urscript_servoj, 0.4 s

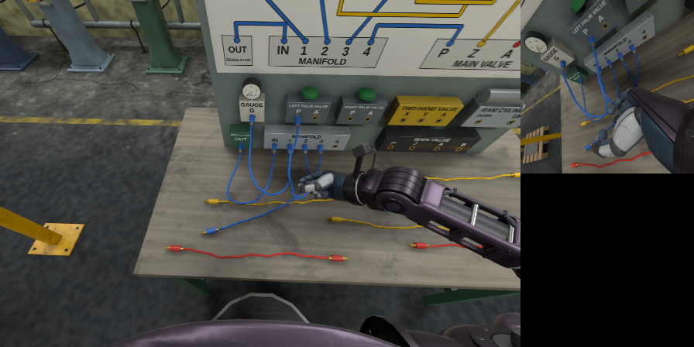R joints 30 65 -51 133 58 -42 120, 392 -77 1004, -1 95 -33, 72 -22 -66, 18, tips 14 18 91, 14 61 91, 5 37 62, -8 34 56, -18 33 50. Torso joints 738. Base. Head 2 56. Camera 121 -1 1447, 56 2 -83, 3 -100 0
servoj([0.5166, 1.1423, -0.8965, 2.3140, 1.0210, -0.7388, 2.0988])
rq_move(199)
set_thumb([0.014, 0.018, 0.091])
set_index([0.014, 0.061, 0.091])
set_middle([0.005, 0.037, 0.062])
set_ring([-0.008, 0.034, 0.056])
set_little([-0.018, 0.033, 0.050])
set_torso([0.738])
set_base([0.000, 0.000, 0.0000])
set_head([0.0273, 0.9780])

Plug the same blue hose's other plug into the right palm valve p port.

servoj([0.5012, 0.9415, -0.9909, 2.3922, 0.6752, -0.9094, 2.0212])
rq_move(197)
set_thumb([0.013, 0.017, 0.090])
